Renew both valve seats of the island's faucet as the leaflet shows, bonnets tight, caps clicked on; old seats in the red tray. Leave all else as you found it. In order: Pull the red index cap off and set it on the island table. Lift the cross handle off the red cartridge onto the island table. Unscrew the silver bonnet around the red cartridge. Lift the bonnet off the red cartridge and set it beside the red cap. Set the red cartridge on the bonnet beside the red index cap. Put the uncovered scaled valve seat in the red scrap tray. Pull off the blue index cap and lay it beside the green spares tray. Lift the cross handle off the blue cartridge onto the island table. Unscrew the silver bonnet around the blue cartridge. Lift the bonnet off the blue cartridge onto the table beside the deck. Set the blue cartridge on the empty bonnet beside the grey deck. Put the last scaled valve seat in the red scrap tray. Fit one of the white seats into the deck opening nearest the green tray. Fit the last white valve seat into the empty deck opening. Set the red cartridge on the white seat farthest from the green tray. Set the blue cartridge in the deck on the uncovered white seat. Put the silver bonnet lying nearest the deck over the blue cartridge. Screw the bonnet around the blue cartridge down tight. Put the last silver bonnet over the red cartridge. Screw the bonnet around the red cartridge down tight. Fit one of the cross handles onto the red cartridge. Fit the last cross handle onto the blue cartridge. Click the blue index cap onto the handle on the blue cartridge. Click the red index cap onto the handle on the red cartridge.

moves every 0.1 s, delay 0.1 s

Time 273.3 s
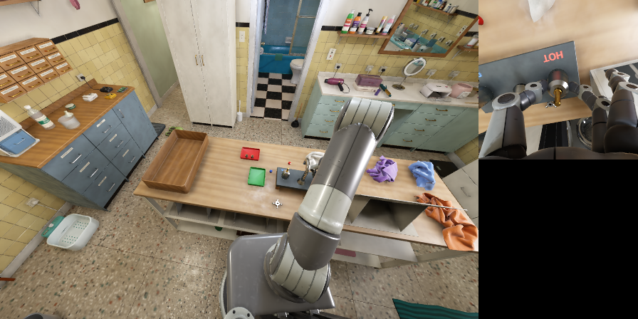C550 R621703381500600500589500454036t500469675i530595676m500528678r470595676e575563331

R499500500500492500500t500498500m500502500
R499500500500476500500t500497500m500503500
R500500499500460500500t500496500m500503500
R500500499500453500500t500495500i500514492m500504500r500513492
R500500500500452500500t500497500i500517490r500520488
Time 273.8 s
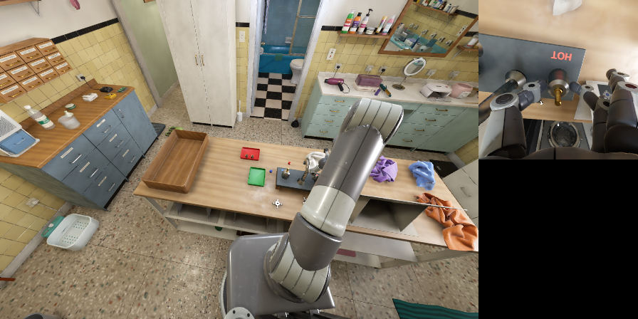C550 R621703381500600500600500498044t500465676i530597676m500532678r470596676e578562328

R500500500500452501500i500516490r500520487
R500500500500452501500i500515489r500516489
R501500500500453500500i500512491r500510492
R500500500500453500500i500509493r500507494
R499500500500453500500i500505496
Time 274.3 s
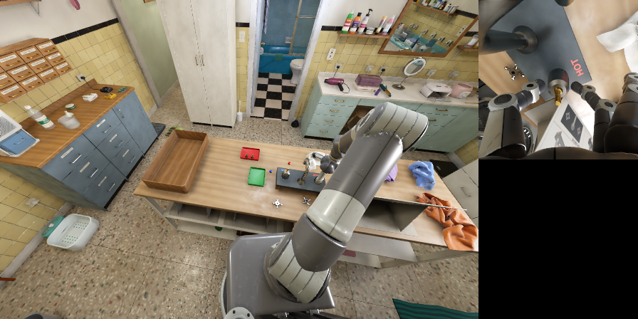C550 R621703381500600500561500579049t500463676i530622660m500535678r470622660e586562323

R500500500500453500500
R500500500500453500500r500501499
R500499500500456500500e515504489
R500499500500473500500
hold
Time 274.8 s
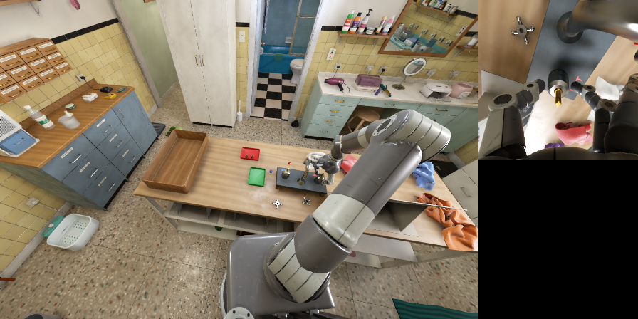C550 R621703381500600500479500598049t500463676i530625657m500535678r470624657e594564317

hold
hold
Rt500508500m500494500
Rt500510500
R500500500500501500500t500505500
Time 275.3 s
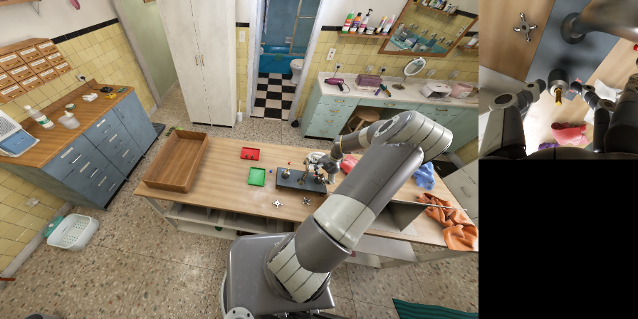C550 R621703381500600500477500597043t500466676i530625657m500533678r470624657e594564316

R500500500500502500500t500499500m500494500
R500500500500505500500t500504499i500499501m500492498r500499501
R500500500500510500500t500510497i500495504m500485495r500493506
R500500499500525500500t500515496i500491507m500479493
R500500499500540500500i500492507r500492506
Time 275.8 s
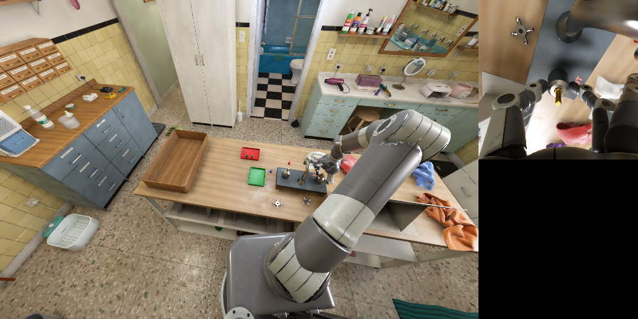C550 R621703381500600500491500600037t500469676i530621660m500529678r470621660e594564317

R500500500500546500500t500514496i500492506m500479493r500492506
R500500500500547500500i500492506r500492506
R500500500500547500500i500492505r500492505
R500500500500547500500i500492505r500492505
R500500500500547500500i500492505r500492505e488499509
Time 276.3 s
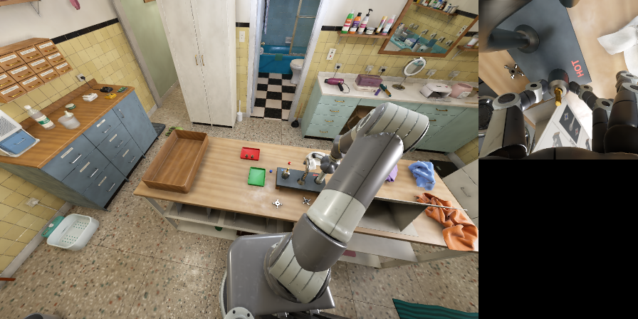C550 R621703381500600500572500569036t500470676i530609669m500529678r470609669e586562322

R500500500500547500500i500492505r500492505
R500500500500546500500r500492505
R500500500500546500500
R500500500500547500500
R500500499499544500500
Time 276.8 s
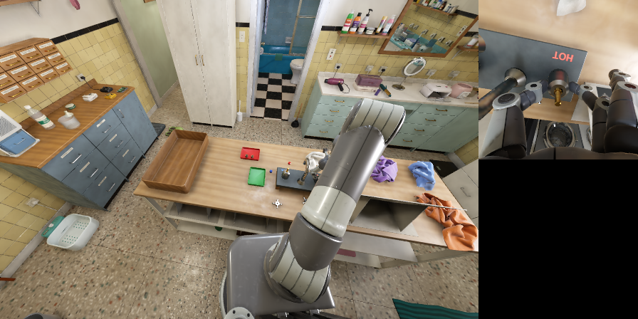C550 R621703381500600500599500485036t500470676i530600675m500529678r470599675e579562328

R500500499499526500500
R500500500500508499500
hold
hold
Rt500510497m500484495r500501499
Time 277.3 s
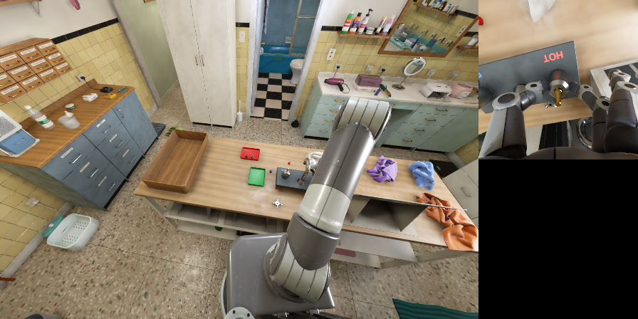C550 R621703381500600500589500454036t500470676i530600675m500529678r470598676e574563331

R500500500500499500500t500503499m500494499r500500499
R500500500500497500500t500499500m500501500r500500501
R500500500500492500500t500498500m500502500r500500501
R500500500500476500500t500497500m500503500r500499501
R500500499500460501500t500496500m500504500
R500500499500453501500t500496500i500512493r500513492e519499487
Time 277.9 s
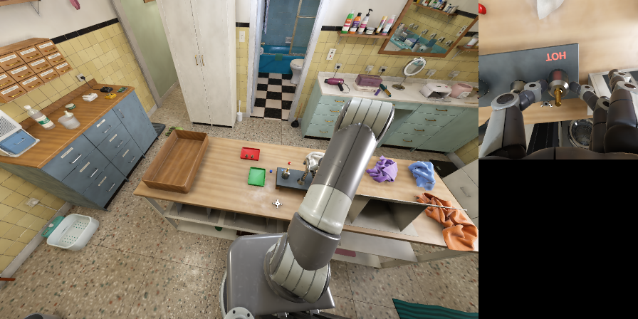C550 R621703381500600500596500471041t500467676i530600675m500532678r470597677e576562330

R500500500500452500500i500518488r500528482
R500500501500452500500i500517488r500524484
R499500501500453500500t500499500i500510492
R500500500500453500500
R500500499500453500500i500506495r500505496
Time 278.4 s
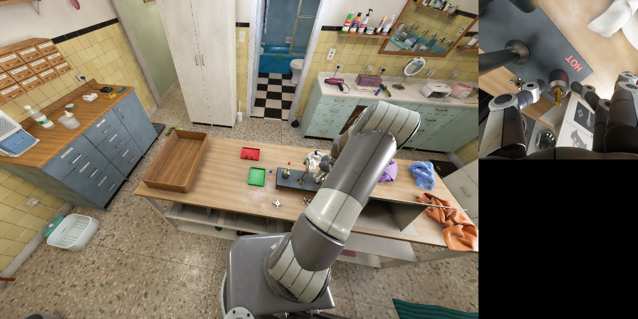C550 R621703381500600500580500559048t500463676i530614666m500535678r470614666e584562324

R500500500500453500500
R500500500500452500500i500505496r500505496e517504488
R500500500500452500500i500505496r500505496
R500499499500456501500i500505496r500505496
R500499500499474500500i500505495r500505496
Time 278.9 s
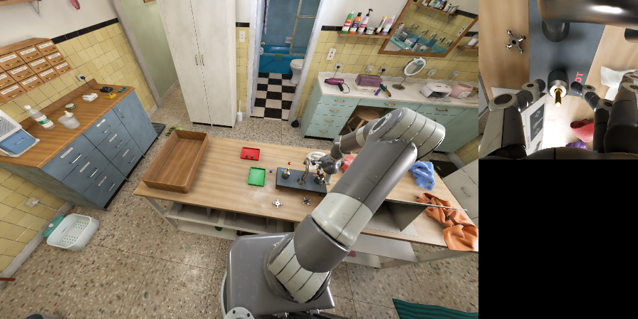C550 R621703381500600500500500600048t500463676i530619662m500535678r470618663e593563318

R500500501500492500500i500504496r500505495
Ri500504496
hold
hold
hold
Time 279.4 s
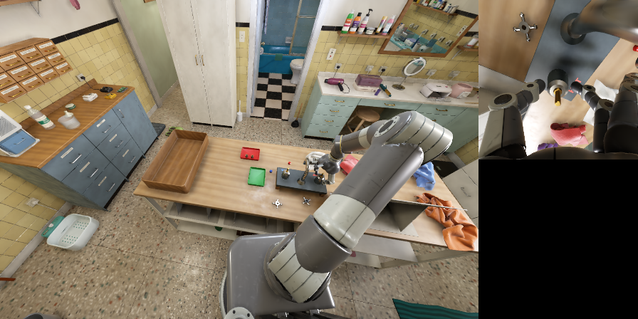C550 R621703381500600500476500597048t500463676i530621660m500535678r470624657e595564316

Rt500505500i500504497m500494500
R500500499
R500500499500501500500m500494500
R500500500500503500500t500505500m500494500
R500500500500505500500t500505500m500499499
R500500500500510500500t500503499i500499500m500494498r500499501
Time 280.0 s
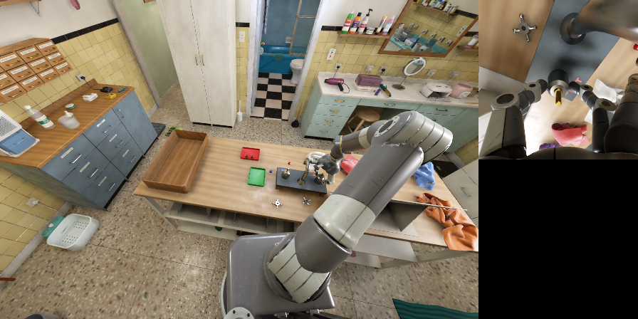C550 R621703381500600500478500598039t500468676i530624657m500530679r470625657e595564316

R500500500500525500500t500507498i500495504m500486496r500495504
R500500501500539500500t500512496i500493506m500478493r500493506
R500500500500546500500i500492506m500478492r500492506
R500500500500547500500t500514496i500492506m500478493r500492506
R500500500499547500500i500492506r500492506
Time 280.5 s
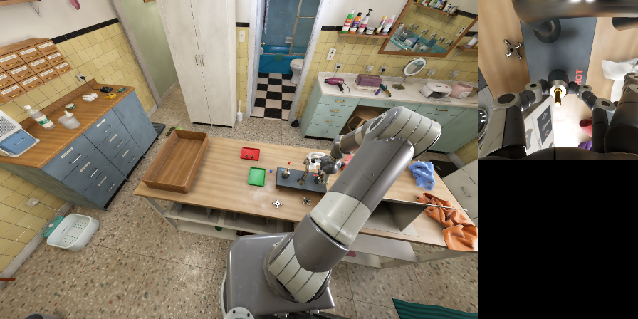C550 R621703381500600500533500594036t500469676i530618662m500528678r470619662e590563320

R500499499499547500500i500492505r500492505e487498509
R500500499500547499500i500492505r500492505
R500500499500547499500i500492505r500492505
R500499499500546500500i500492505r500492504
R500500500500547500500t500513496i500492505r500492504
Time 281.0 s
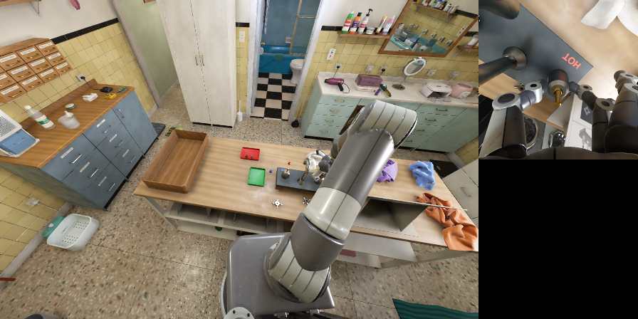C550 R621703381500600500595500530036t500469676i530606670m500528678r470607670e582562326

R500500499500547500500i500492504r500493504
R499499499500543500500
R499500500500526500500r500496503
R499500500500508500500
Ri500498501r500497501
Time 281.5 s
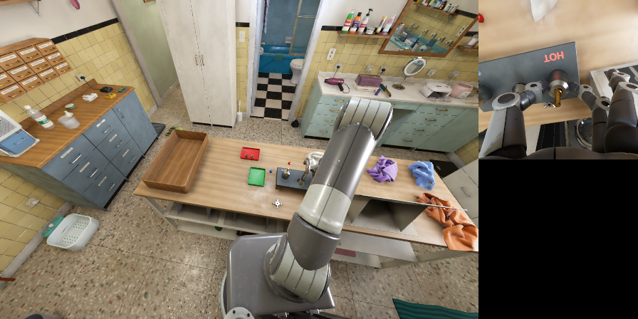C551 R621703381500600500589500454036t500469676i530596676m500528678r470597675e574563331

hold
Rt500510497i500499500m500483495r500499500
Rt500503499i500501500m500494499r500501500
R500499500500499500500t500499500m500501500r500502500
R500499500500497500500t500498500m500502500
R500500500500492500500t500497500m500503500
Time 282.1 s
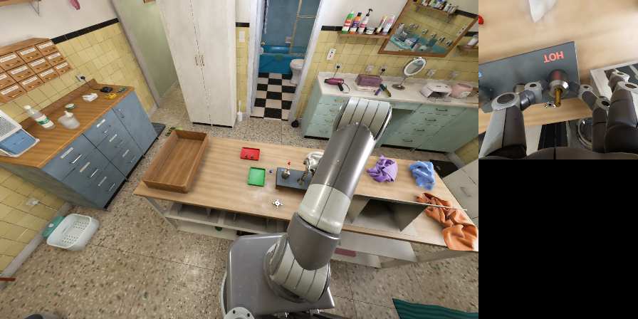C550 R621703381500600500589500455039t500468676i530596676m500530678r470596676e574563331

R500500499500476500500t500496500m500503500
R500500500500460500500t500496500i500514492m500504500r500513492e516498489
R501500500500453500500i500516490r500521487
R501500500500452500500t500498500i500516490r500520487
R500500500500453500500i500516489r500515489
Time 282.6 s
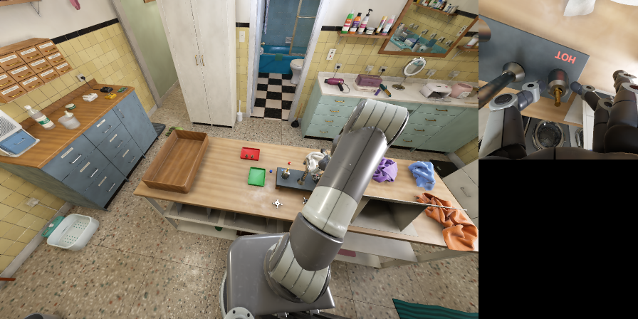C550 R621703381500600500599500517048t500464676i530608669m500535679r470611667e580562327

R499500500500453500500i500512491r500509493
R500500500500452501500i500509493r500506495
R500500500500452501500r500504497
R500500500500453500500i500505496
R500500499500453500500i500503497
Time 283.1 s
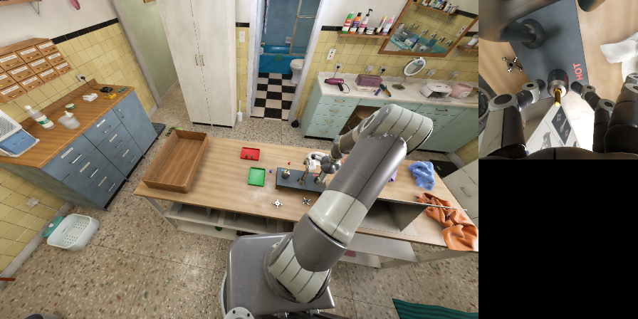C550 R621703381500600500545500589049t500463676i530623659m500535679r470624657e588563321

R500499500500453500500
R500499500500456500500i500502498e515504489
R500500500500474500500
R500501500500492500500
hold
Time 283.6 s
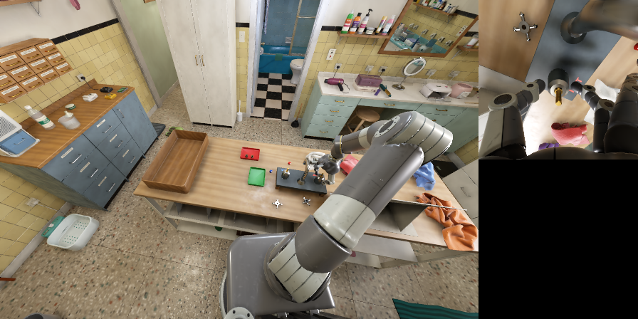C550 R621703381500600500476500597049t500463676i530622659m500535679r470625657e595564316

hold
Rt500504500i500502498m500495499
R500499499500501500500t500505500m500494499
R500499500500502500500
R500500500500503500500t500505500m500495500
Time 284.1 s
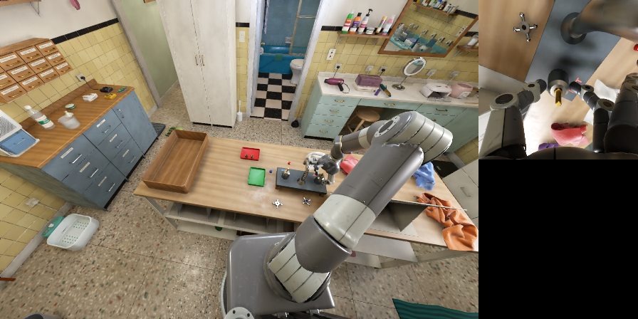C550 R621703381500600500477500597041t500466676i530622660m500531678r470625657e595564316

R500500500500505500500t500505500m500496500
R500500500500509500500t500501500m500499500
R500500500500524500500t500505499i500502498m500492498r500498501
R500500500500540500500t500509497i500498502m500484495r500495505
R500501500500546500500t500513496i500494505m500479493r500493506
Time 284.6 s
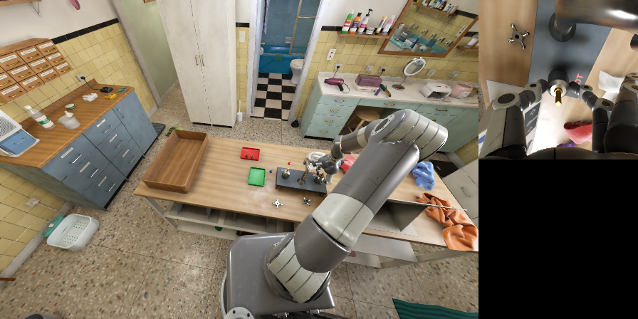C550 R621703381500600500506500600037t500469676i530621661m500529678r470623659e593564318

R500500500500547500500i500492506r500492506
R500500500500547500500t500513496i500491506m500479493r500492506
R500500500500547500500i500493505r500492506
R500500500500547500500i500492505r500492505
R499500500500547500500i500492505r500492505e487500509
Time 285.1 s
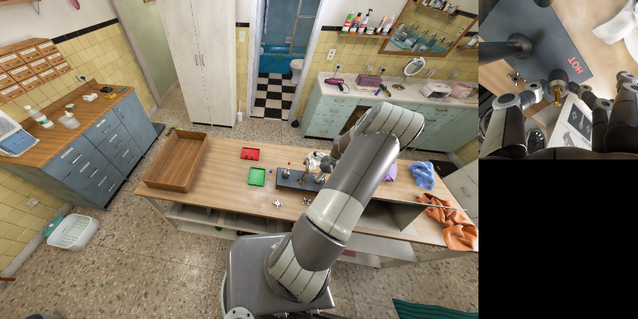C550 R621703381500600500583500555035t500469675i530610668m500528677r470612667e585562324

R499500500500547500500r500492505
R500500500500547500500i500495503r500492505
R500500500500546500500
R500500500500543500500
R500500500500527500500
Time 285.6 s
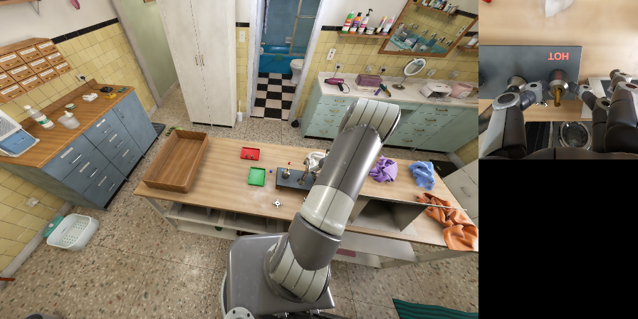C550 R621703381500600500595500468035t500469675i530601674m500528677r470600674e577562329

hold
hold
Rt500510497i500499500m500485495
R500500500499499500500t500503499i500499500m500495499
R500500500499497500500t500499500i500501500m500501500
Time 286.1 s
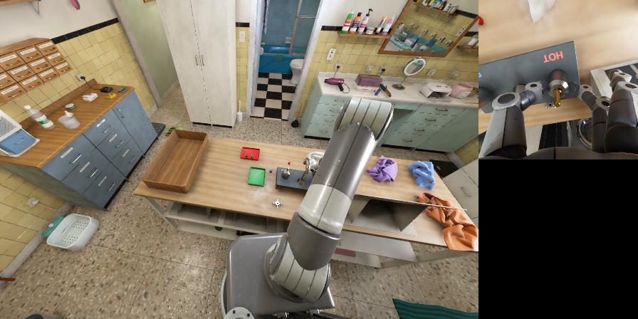C550 R621703381500600500589500454035t500469675i530600674m500528677r470600675e575563331

R500500500500492500500t500498500i500501500m500502500
R500500500501476500500t500497500m500503500
R500500499500460500500t500496500m500504500
R500500500500453500500t500495500i500511493m500504500r500512493e518499488
R500500500500452500500i500517489r500515491
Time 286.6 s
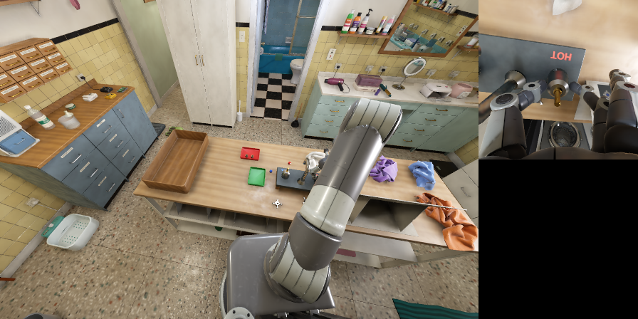C550 R621703381500600500600500498044t500465676i530601674m500532678r470600675e578562329

R500500500500452500500t500498500i500516489r500514491
R499500500500452500500i500513490r500509493
R500500500500453501500i500508493r500506495
R500500500500453501500i500506495r500505496
R500500500500453500500r500506495
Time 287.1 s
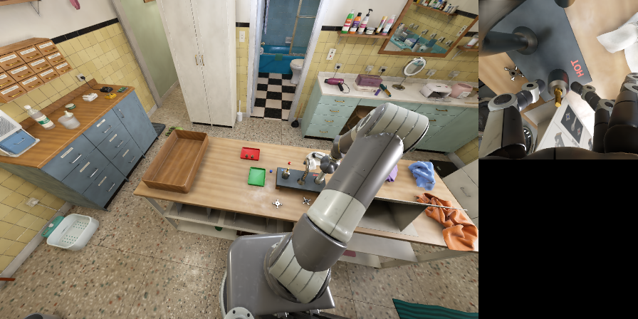C550 R621703381500600500561500579048t500463676i530621660m500535678r470615666e587562322

R500500499500453500500i500504496
R500499500500453500500i500503497r500505496
R500499500500456500500r500505496
R500500500500473500500i500504496e510503493
R500501500500491500500r500505495
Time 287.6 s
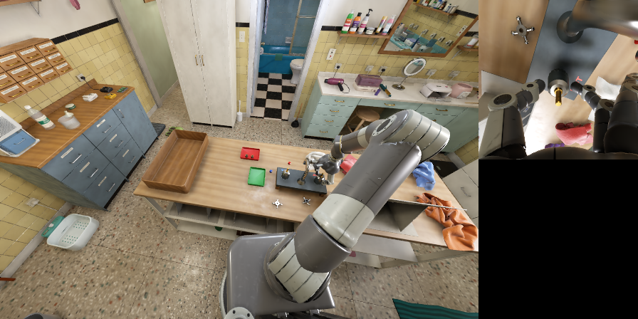C550 R621703381500600500479500598048t500463676i530622660m500535678r470621661e594564317

hold
hold
Rt500504500i500503497m500496500
R500499500500501500500t500507500m500494500
R500499500500502500500t500503499i500502498m500495499r500499501
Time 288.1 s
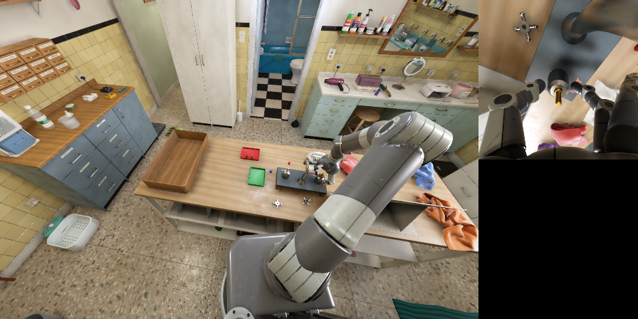C550 R621703381500600500476500597045t500464676i530622660m500533678r470624657e595564316

R500500500500503500500t500502500i500503497m500498500r500500501
R500500500500505500500m500501500
R500500499500509500500t500505500i500503498m500493499r500498502
R500500499500524500500t500510498i500499501m500485496r500493506
R499500500500540500500t500513497i500495504m500479494r500493506
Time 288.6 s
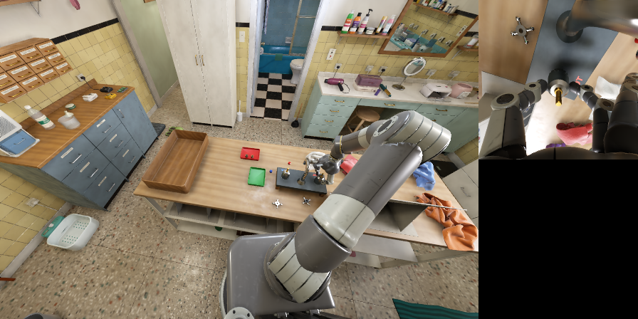C550 R621703381500600500490500600038t500469675i530622660m500530678r470624658e594564317

R500500500500547500500i500492506r500492506
R500500500500547500500t500513496i500492506m500479493r500492506
R500500500500547500500i500492506r500492506
R500500500500547500500i500492505m500480494r500492505
R500500500500547500500i500492505r500492505
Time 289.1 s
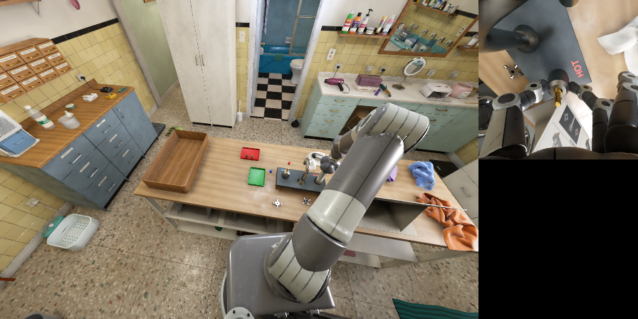C550 R621703381500600500572500569035t500470675i530612668m500528677r470612667e587563322

R500500500500547500500r500492505e487500509
R500500500500546500500i500493504r500492505
R500500499500546500500
R500500500499547500500
R500500500499544500500i500497502
